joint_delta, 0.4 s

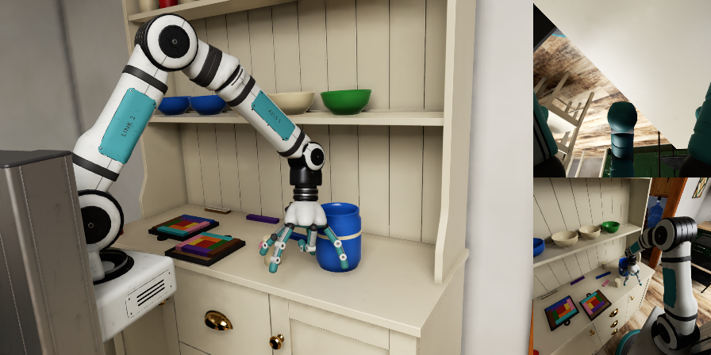R joints 33 26 110 -12 56 72, 413 -281 55, -26 -4 -97, -12 -99 8, 140, tips 0 -119 127, 110 -38 131, 55 76 145, 13 -17 93, -89 -29 145. Torso joints 673. Base. Camera -454 -653 489, 86 45 -23, 45 -89 -6

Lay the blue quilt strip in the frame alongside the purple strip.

R506514477499508501501t500500501i504510498m500500500r500500500l501500500 B500500500
